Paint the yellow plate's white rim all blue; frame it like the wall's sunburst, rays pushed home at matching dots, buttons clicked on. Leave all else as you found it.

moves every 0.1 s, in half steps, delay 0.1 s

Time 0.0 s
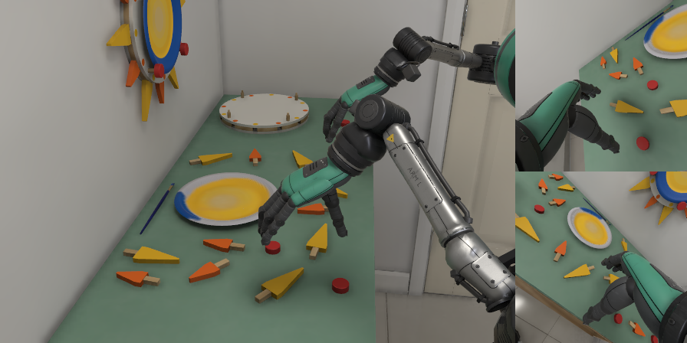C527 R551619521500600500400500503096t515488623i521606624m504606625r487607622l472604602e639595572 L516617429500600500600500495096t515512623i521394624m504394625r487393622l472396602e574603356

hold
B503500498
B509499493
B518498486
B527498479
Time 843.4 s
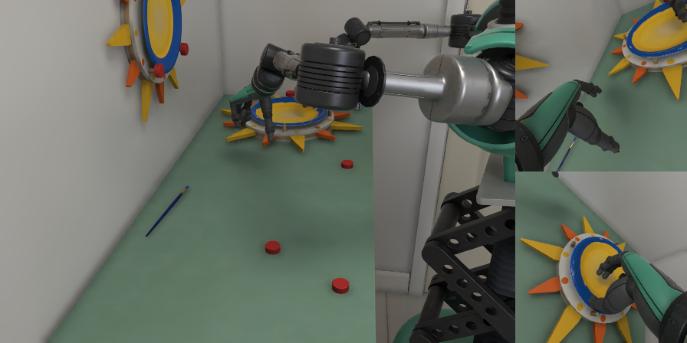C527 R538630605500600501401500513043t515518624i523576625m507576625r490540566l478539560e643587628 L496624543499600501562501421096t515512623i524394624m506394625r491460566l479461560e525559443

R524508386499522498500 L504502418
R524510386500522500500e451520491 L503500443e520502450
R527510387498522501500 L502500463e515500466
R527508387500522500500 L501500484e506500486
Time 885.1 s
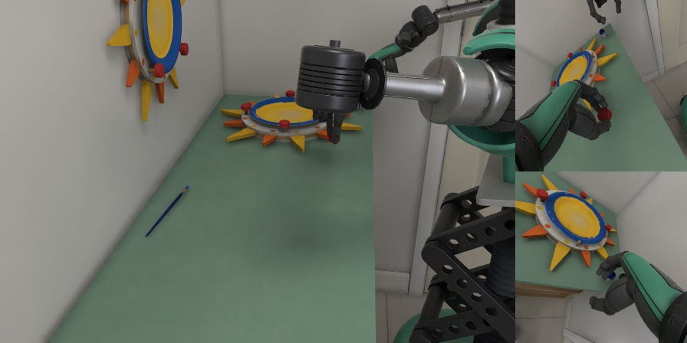C527 R583624617501600500414500551044t514517624i524576625m507576625r490540566l479539560e688564616 L543629549500600499499499400021t515472624i524436625m506436625r490458556l478458551e525560442

L506498590
L506500590
L506498590e505504591
L506500590e509504587
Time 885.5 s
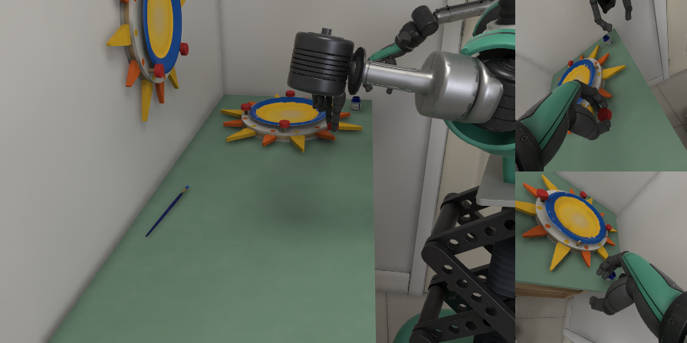C527 R583624617501600500414501551044t514517624i524576625m507576625r490540566l479539560e688564616 L545629568500600499499499400021t515472624i524436625m506436625r490458556l478458551e524560461

L506498590e514506582
L506500590502500499500e518512582
L506498589e523514582
L506500589e527518583
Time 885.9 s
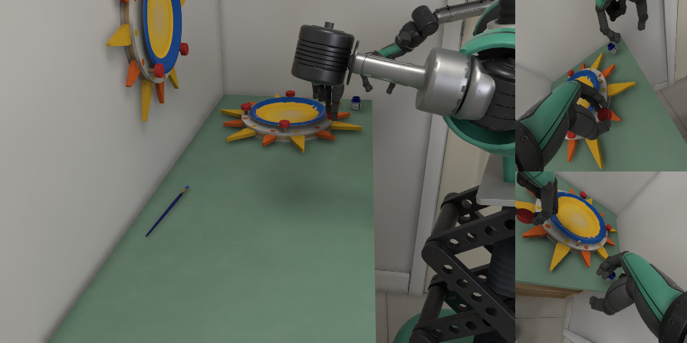C527 R583624617501600500414500551044t514517624i524576625m507576625r490540566l479539560e688564616 L546629586500600499499499400021t515472624i524436625m506436625r490458556l478458551e526561479

L506500589e532520578
L506498590
L506498590e543536579
L504506581e542550568
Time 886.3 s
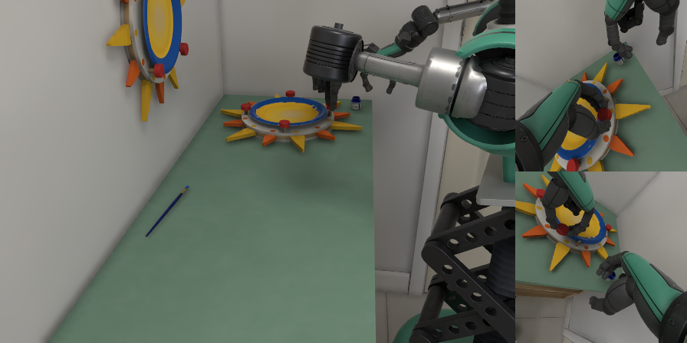C527 R583624617501600500414501551044t514517624i524576625m507576625r490540566l479539560e688564616 L548629604500600499498499400021t515472624i524436625m506436625r490458556l478458551e533565495

L501518562e537554553
L500522536e525542532
L498512514
hold
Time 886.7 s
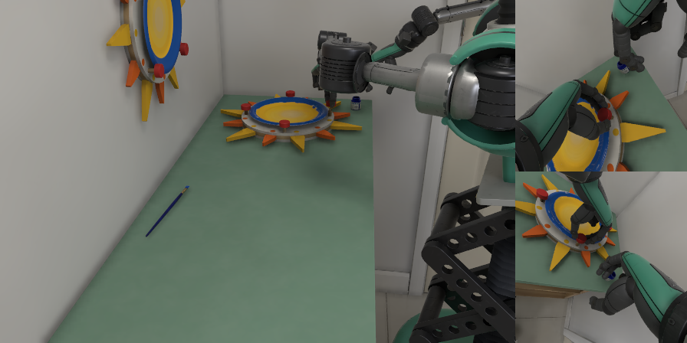C527 R583624617501600500414501551044t514517624i524576625m507576625r490540566l479539560e688564616 L549632615500600500498500400021t515472624i524436625m506436625r490458556l478458551e540575507

L497498499
Lt502483495i498509497r500499500
hold
L498506501
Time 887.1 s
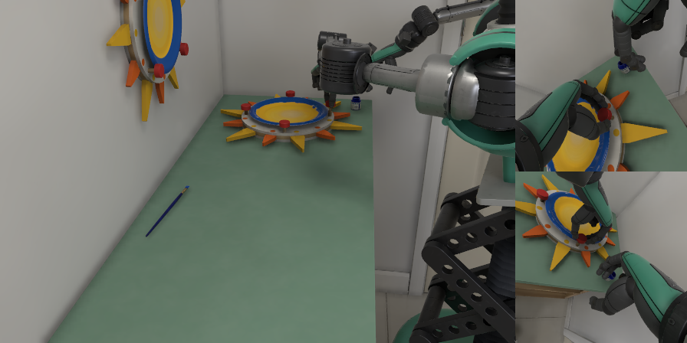C527 R583624617501600500414501551044t514517624i524576625m507576625r490540566l479539560e688564616 L549632615500600500498500400021t515472624i524436625m506436625r490457556l478458551e541575507

L496508502e501514502
L498508501e501514502
Le500508500
hold
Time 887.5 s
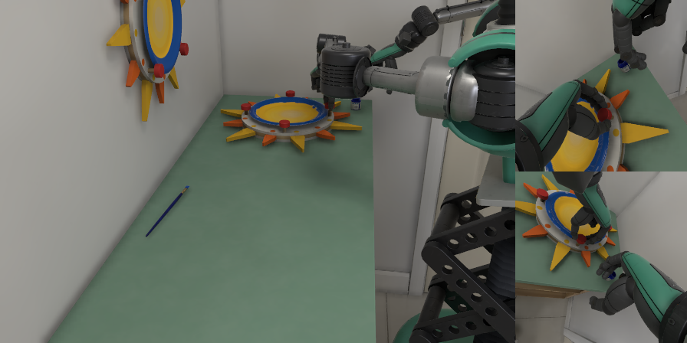C527 R583624617501600500414501551044t514517624i524576625m507576625r490540566l479539560e688564616 L549633615500600500499500400021t516473624i523436625m506436625r490457556l478458551e541577507

hold
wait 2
L502500499e500510500
L502502499t500483495m500509496e501516502
L502508499e502518499
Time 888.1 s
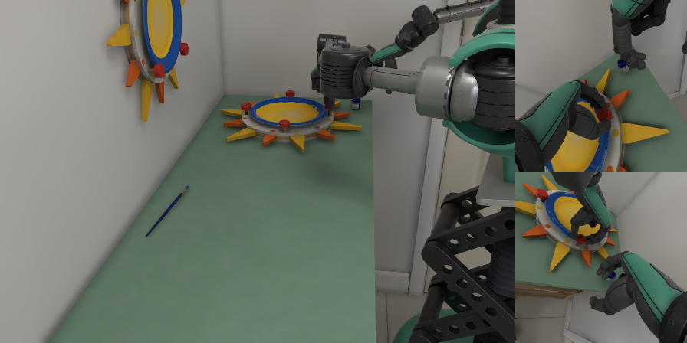C527 R583624617501600500414501551044t514517624i524576625m507576625r490540566l479539560e688564616 L549633615500600500499500400021t516473624i523436625m506436625r490457556l478458551e541578507

L500510500e503512501
L502512499e501508502
Le500506500
hold
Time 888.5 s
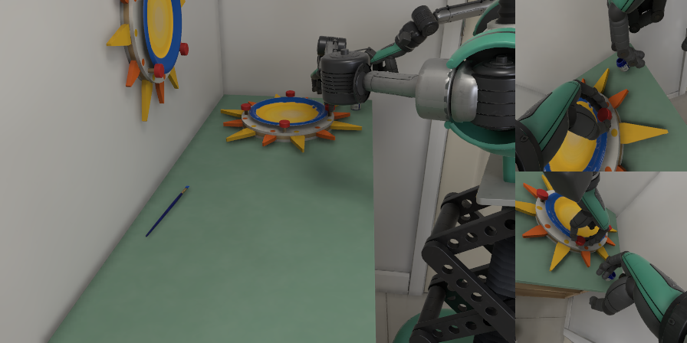C527 R583624617501600500414501551044t514517624i524576625m507576625r490540566l479539560e688564616 L549635615500600500498500400021t515473624i523437625m506436625r490457556l478458551e541580507

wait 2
L500500500t500487497i499506499m500507498
L501498502t500496499i500502499m500502499
Lt500501500i500499500m500499500
L500498500t500501500i500499500m500499500
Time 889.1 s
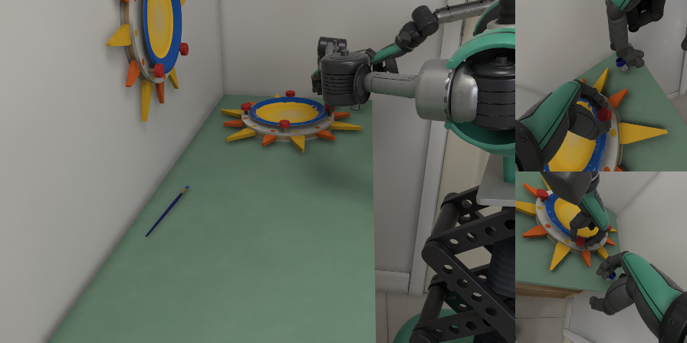C527 R583624617501600500414501551044t514517624i524576625m507576625r490540566l479539560e688564616 L549635615500600500498500400023t515474624i523436625m506435625r490457556l478458551e541581507

L499496498t500501500i500498500m500498500
Lt500502500i500497500m500498500
L499490498t500505500i500493500m500493500r500501501l500501501
L499484498t500507500i500492500m500492500r500501502
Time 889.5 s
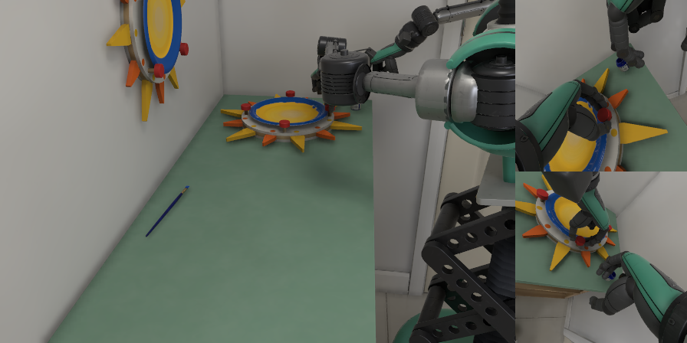C527 R583624617501600500414501551044t514517624i524576625m507576625r490540566l479539560e688564616 L549635615500600500498500400028t515476624i523434625m506433625r490457556l478458551e541581507

L499476498t500504500m500494500r500502506l501502505
L499474498r500501504l500501503
L499478489l501502506
L499488476r500502503
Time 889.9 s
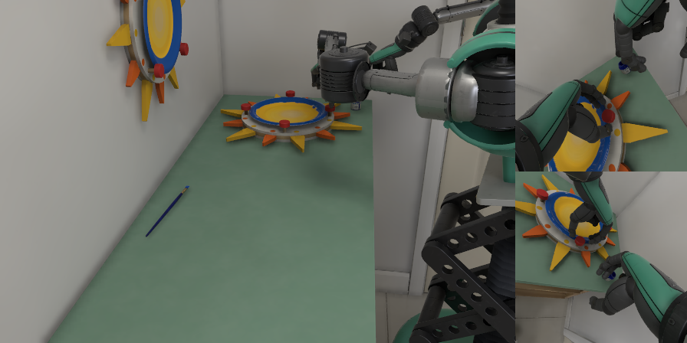C527 R583624617501600500414501551044t514517624i524576625m507576625r490540566l479539560e688564616 L549630615500600500498500400040t515481624i524426625m506426625r490459561l478460555e540579506

L499496467r500502504l501501504
L501502466
L502510477r500500502
L502518490r500499501
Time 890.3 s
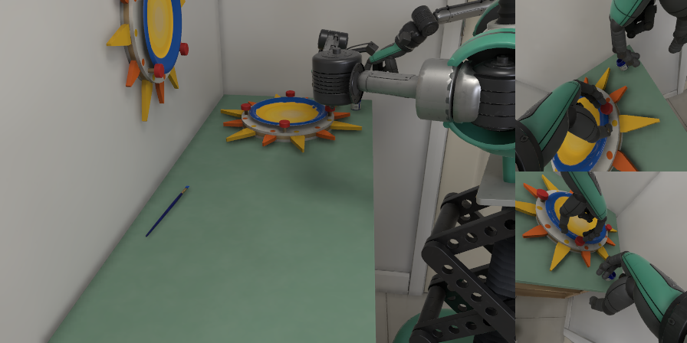C527 R583624617501600500414501551044t514517624i524576625m507576625r490540566l479539560e688564616 L549630609500600500499500400040t515481624i524426625m506426625r490461565l479461559e536578501

L500522500r500499501
L501520502
L500520500
L499526498i500498501
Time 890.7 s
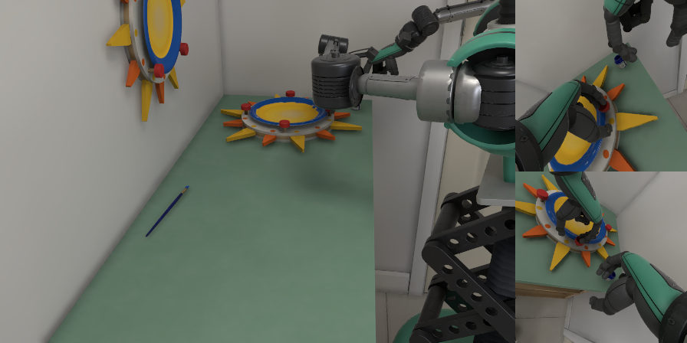C527 R583624617500600500414500551044t514517624i524576625m507576625r490540566l479539560e688564616 L549632609500600501498501400038t515481624i523427625m506427624r490460566l479461559e536580500

L499524498m501498501
Lm501497501e502500504
Li501496501
Lm501496502
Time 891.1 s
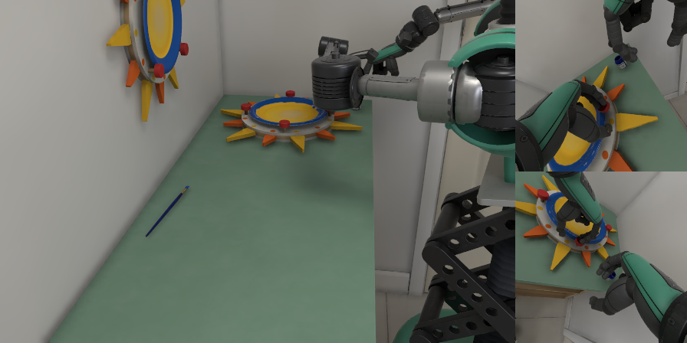C527 R583624617500600500414500551044t514517624i524576625m507576625r490540566l479539560e688564616 L549633609500600503499503400038t515481624i523428625m506428624r490460566l479461559e535580500

Li501495502
Rt501494500i500506500m500506500 L499512498t500502500i500493502m501494502
Rt501489500i500512500m500512500 L500494500m500493502
Rt500484500i500516500m500517500 L501474502t500506500i500488501m500489501
Rt500487500i500513500m500514500 L500454500t500510500i500484499m500484500
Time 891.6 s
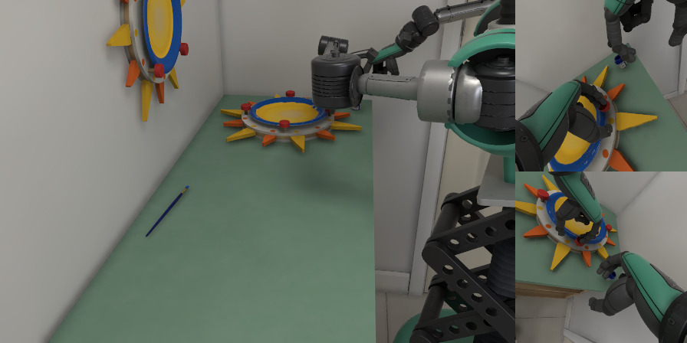C527 R583624617501600500414500551053t515513624i524581625m507581626r490540566l479539560e688564616 L549632608500600502499502400042t515482624i524425626m507424626r490460566l479461559e535579500

L498438483t500515500i500487499m500486499
Rt500496500 L493432459t500515500i500489499m500489499
L485440434i500495500e465466442
L480458414e459472420
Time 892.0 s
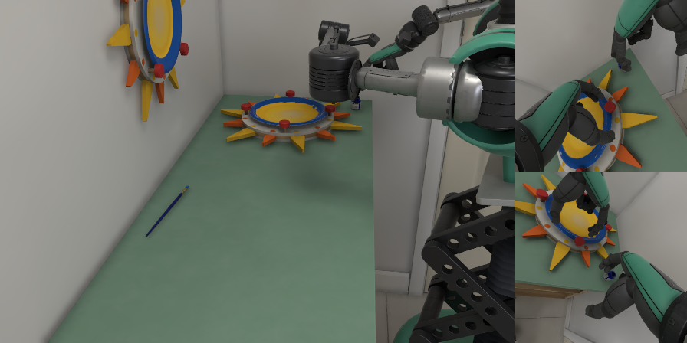C527 R583624617500600500414500551079t515500624i524594625m507594626r490540566l479539560e688564616 L548622605500600500499500400073t514496624i524408625m507408625r490460566l479461559e533574497

L478474400
L478478395
L478480397
L480480405
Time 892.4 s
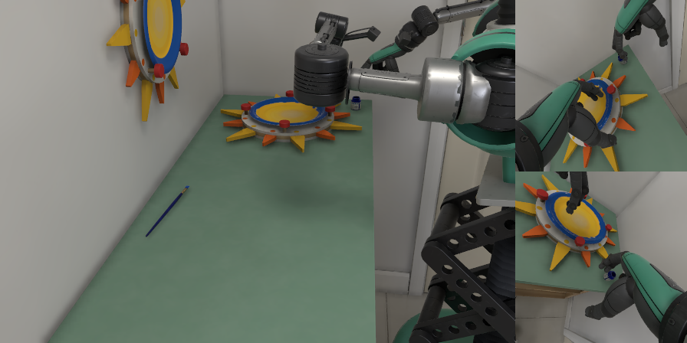C527 R583624617501600500414501551080t515499624i524594625m507595626r490540566l479539560e688564616 L544615587499600501499501400080t514501624i524406626m507405625r490460566l479461559e525571479

L484484421e489492423
L488490444
L492494466
L497498486
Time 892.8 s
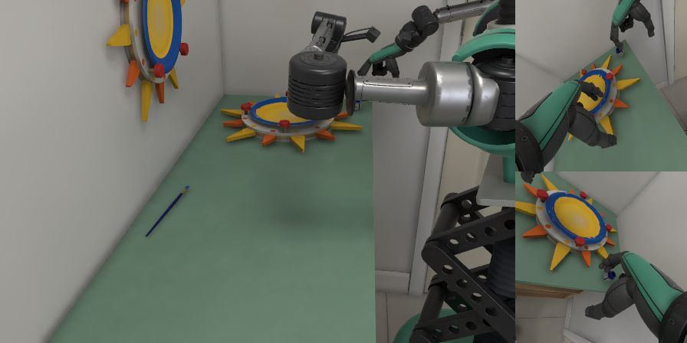C527 R583624617500600500414500551080t515499624i524594625m507595626r490540566l479539560e688564616 L541611571500600501499501400080t514501624i524406626m507405625r490460566l479461559e522569463

hold
hold
hold
hold
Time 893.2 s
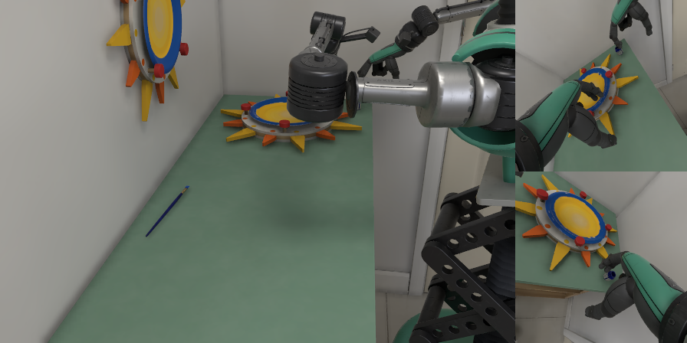C527 R583624617501600500414501551080t515499624i524594625m507595626r490540566l479539560e688564616 L540611569500600500499500400080t514501624i524406626m507405625r490460566l479461559e522570462

hold
hold
hold
hold
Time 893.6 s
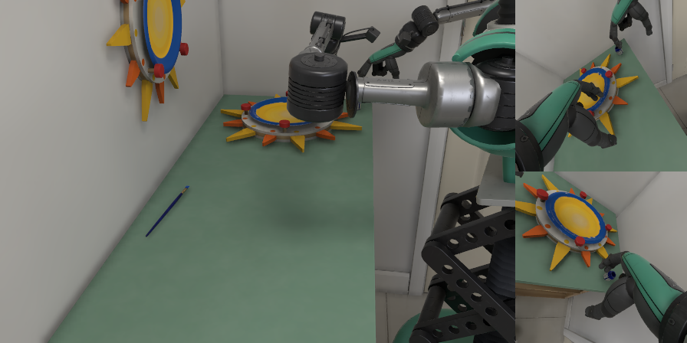C527 R583624617501600500414501551080t515499624i524594625m507595626r490540566l479539560e688564616 L540611569500600500499500400080t514501624i524406626m507405625r490460566l479461559e522570462

hold
hold
hold
hold
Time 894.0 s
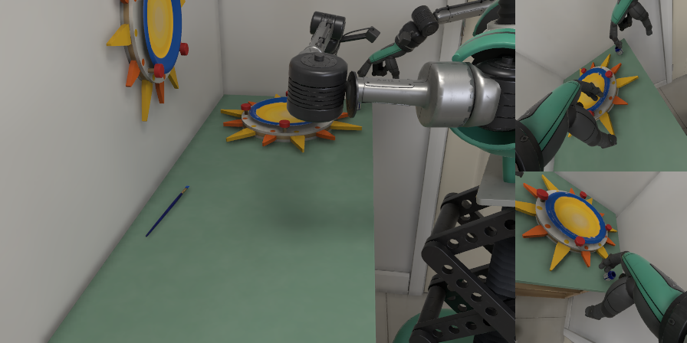C527 R583624617501600500414501551080t515499624i524594625m507595626r490540566l479539560e688564616 L540611569500600500499500400080t514501624i524406626m507405625r490460566l479461559e522570462

done
